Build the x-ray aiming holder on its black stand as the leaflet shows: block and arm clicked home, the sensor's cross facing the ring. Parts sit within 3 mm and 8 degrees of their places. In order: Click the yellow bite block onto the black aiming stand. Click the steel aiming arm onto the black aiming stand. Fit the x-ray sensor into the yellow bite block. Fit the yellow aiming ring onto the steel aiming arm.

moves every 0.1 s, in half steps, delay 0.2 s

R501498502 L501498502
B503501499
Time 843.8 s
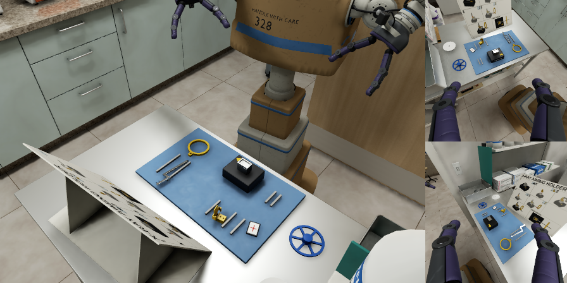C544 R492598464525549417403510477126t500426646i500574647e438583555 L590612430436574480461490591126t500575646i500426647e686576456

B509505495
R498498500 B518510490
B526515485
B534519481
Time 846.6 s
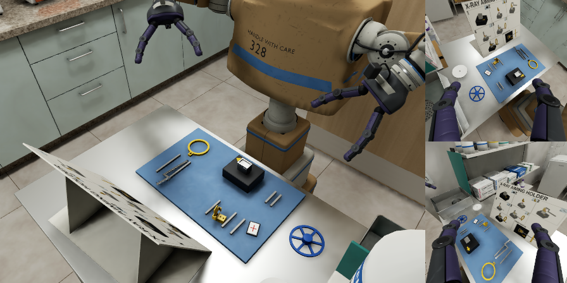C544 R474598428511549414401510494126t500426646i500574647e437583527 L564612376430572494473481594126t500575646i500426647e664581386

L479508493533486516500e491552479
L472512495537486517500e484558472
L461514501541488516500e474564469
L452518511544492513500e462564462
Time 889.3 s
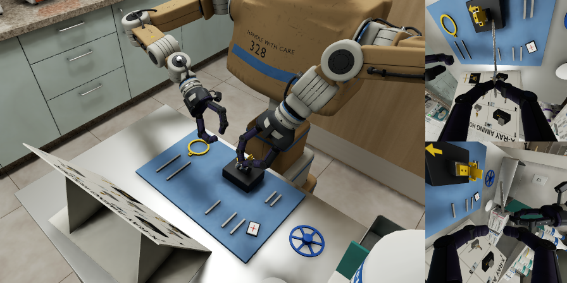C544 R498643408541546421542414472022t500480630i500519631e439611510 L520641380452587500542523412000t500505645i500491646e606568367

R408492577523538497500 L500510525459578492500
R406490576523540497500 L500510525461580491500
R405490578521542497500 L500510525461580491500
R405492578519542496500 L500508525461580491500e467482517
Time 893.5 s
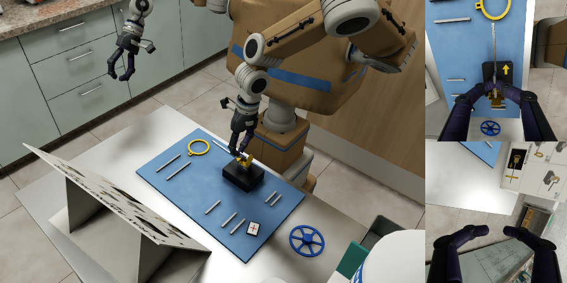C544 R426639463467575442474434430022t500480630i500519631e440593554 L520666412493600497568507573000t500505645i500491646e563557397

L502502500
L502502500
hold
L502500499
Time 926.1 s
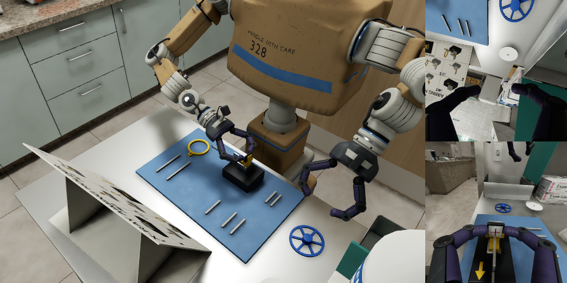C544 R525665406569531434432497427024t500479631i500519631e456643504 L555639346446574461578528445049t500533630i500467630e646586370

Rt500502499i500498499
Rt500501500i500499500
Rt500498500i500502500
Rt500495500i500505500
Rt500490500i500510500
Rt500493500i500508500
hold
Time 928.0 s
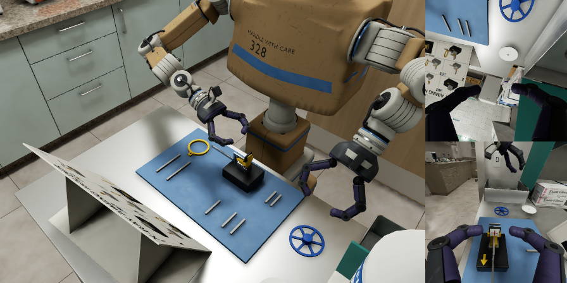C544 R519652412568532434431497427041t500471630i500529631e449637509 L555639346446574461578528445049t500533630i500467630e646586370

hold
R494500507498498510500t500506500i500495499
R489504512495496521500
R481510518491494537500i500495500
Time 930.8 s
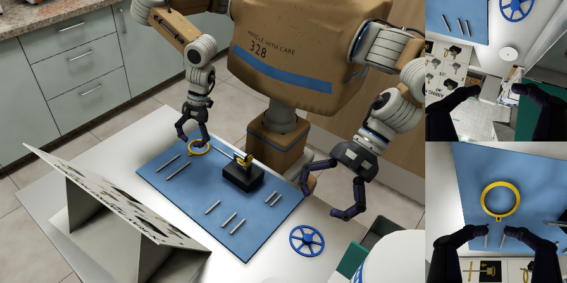C544 R483680434484596475580498440024t500480630i500520631e457585477 L555639346446574461578528445049t500533630i500467630e646586370

R501498502
hold
R501498502
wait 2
R499514496504502499500
R496528489507502497500
R495536486507502497500
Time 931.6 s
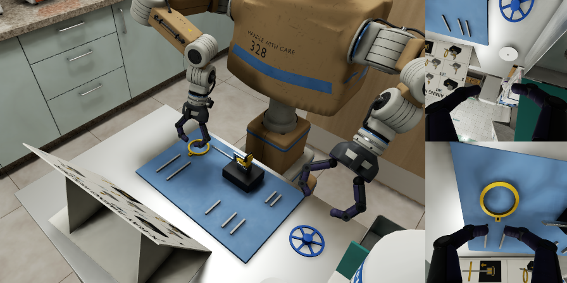C544 R483681434484596476580498439024t500480630i500520631e457586477 L555639346446574461578528445049t500533630i500467630e646586370

R495534488507500497500
R497526495
R500520502
R501510502
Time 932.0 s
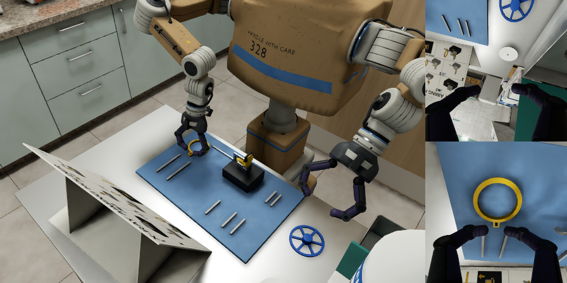C544 R482689431485597482579500439024t500480630i500520631e459592474 L555639346446574461578528445049t500533630i500467630e646586370

hold
Rt500505500i500495500
hold
hold
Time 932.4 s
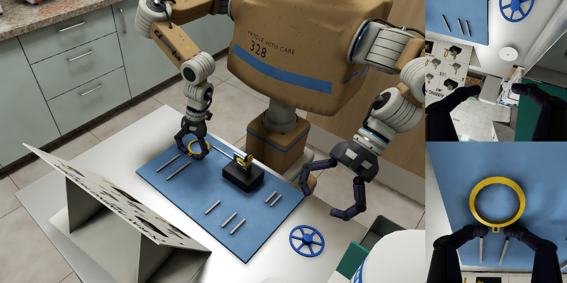C544 R482691431485597481579500439023t500480630i500519630e459593474 L555639346446574461578528445049t500533630i500467630e646586370

Rt500503500i500496500
R499498504i500496501
Rt500502501i500496501
Rt500503500i500496500
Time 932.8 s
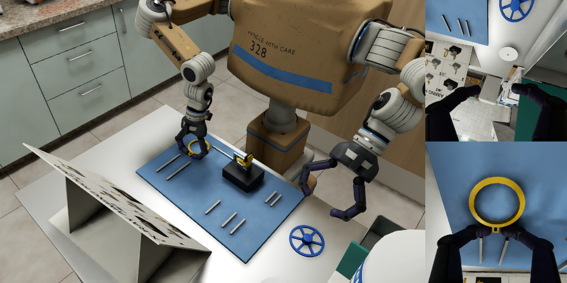C544 R482691431485597481579500439012t500485630i500514630e459593474 L555639346446574461578528445049t500533630i500467630e646586370

Rt500499500i500499500
Rt500502498i500495497
Rt500505496i500489493
Rt500509495i500486492
R501490502t500507496i500490494
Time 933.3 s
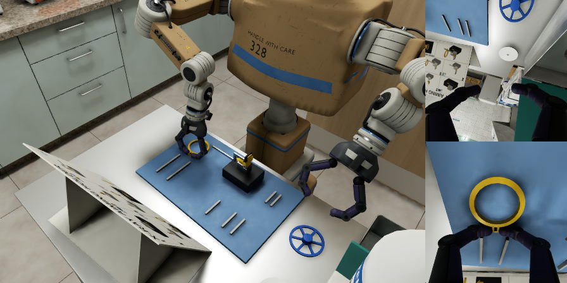C544 R482691431485597481579500439008t500486629i500511630e459593474 L555639346446574461578528445049t500533630i500467630e646586370

R501482502t500505498i500494497
R501476506t500503499i500495498
R502470511498500501500
R504456519496500501500
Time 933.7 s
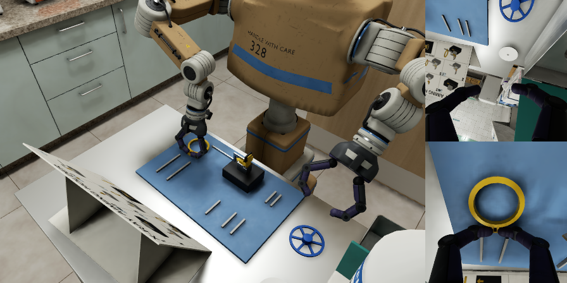C544 R482689431485597481579500439007t500487629i500510630e458591475 L555639346446574461578528445049t500533630i500467630e646586370

R508446527493502503500e492460515
R507450524493502503500t500505498i500493497e497460512
R506462518496500501500t500506498i500492496e498472510
R504480511t500505498i500493497e499488506
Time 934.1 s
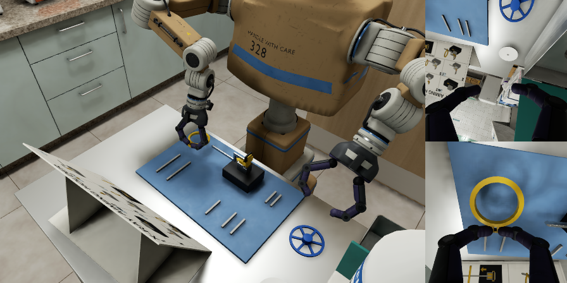C544 R483679435484596477579499438007t500487629i500510630e457584477 L555639346446574461578528445049t500533630i500467630e646586370

R501492506t500504498e500496502
Re500500500
hold
R500498502498500500500
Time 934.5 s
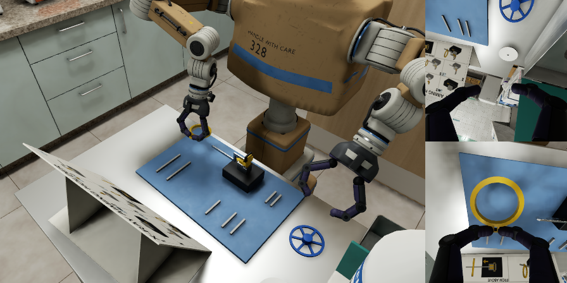C544 R483676436484596476579498438007t500487630i500511630e457582478 L555639346446574461578528445049t500533630i500467630e646586370

R501498502495506495500
R503498503491512488500
R503496503485520476500
R505496505481528467500
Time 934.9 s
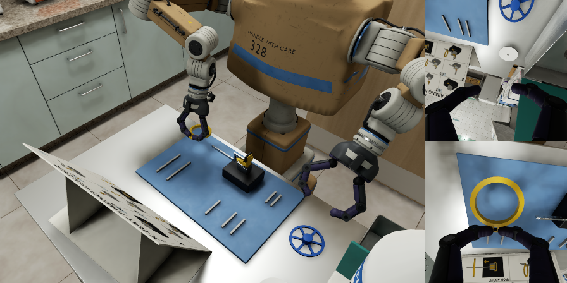C544 R484676436487595473576492435007t500487630i500511630e454583480 L555639346446574461578528445049t500533630i500467630e646586370

R507498506477534460500
R507498504478536456500
R508496502481536452500t500505497i500492495
R508498502483534451500t500506497i500490495e462550590
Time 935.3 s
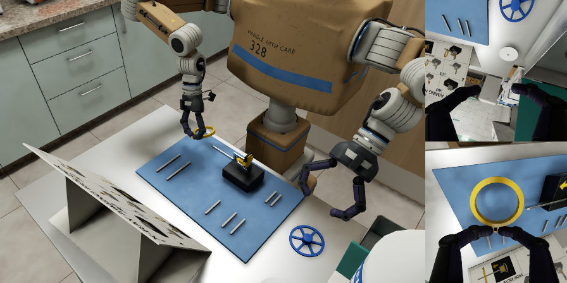C544 R486676436506592461552464423007t500487630i500511630e443591495 L555639346446574461578528445049t500533630i500467630e646586370

R508498502484532447500t500507496i500489493e470548594
R505498503486530445500i500488493e481554590
R505498503491528444500t500508495i500486492
R508498502493528445500t500509495i500486491
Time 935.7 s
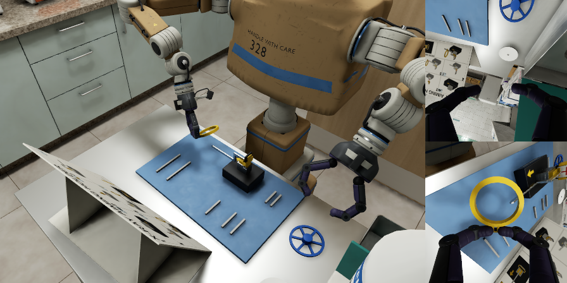C544 R488675436527581447514443419006t500488630i500510630e436601514 L555639346446574461578528445049t500533630i500467630e646586370

R508500502495526443500i500485491
R508500502497522442500
R508498502500520438500
R510500502502518439500
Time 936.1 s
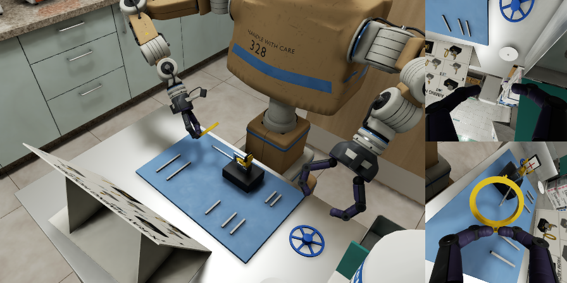C544 R490675435547564439473444422006t500488630i500510630e436611527 L555639346446574461578528445049t500533630i500467630e646586370

R510500500504516439500
R508500500506514440500
R508500500506510440500
R510502500508506440500e512538493
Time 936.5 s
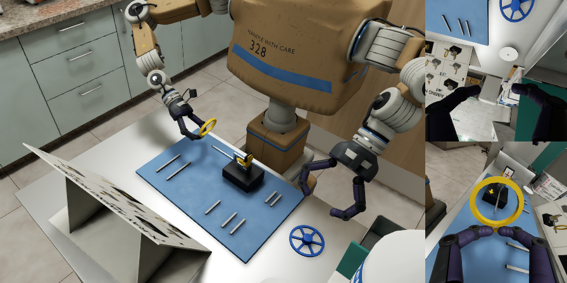C544 R492675435562542434443466425006t500488630i500510630e438619532 L555639346446574461578528445049t500533630i500467630e646586370

R513502499508504448500e513538487
R516504494507502461500
R517508490504502476500
R520510486500500490500t500507496i500489494
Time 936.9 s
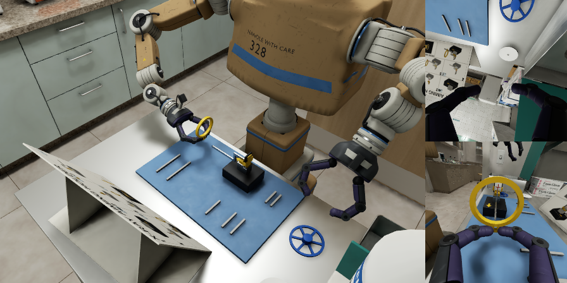C544 R495675434572520434433496426006t500488630i500510630e441628530 L555639346446574461578528445049t500533630i500467630e646586370

R514506491t500504498i500493496
hold
hold
R500498502
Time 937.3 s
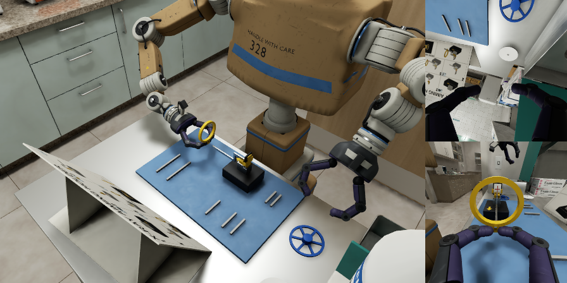C544 R497677432573517434433499426006t500487630i500510630e443631528 L555639346446574461578528445049t500533630i500467630e646586370

hold
R505502497501502502500
R508506494503502505500
R508506494
R507502496
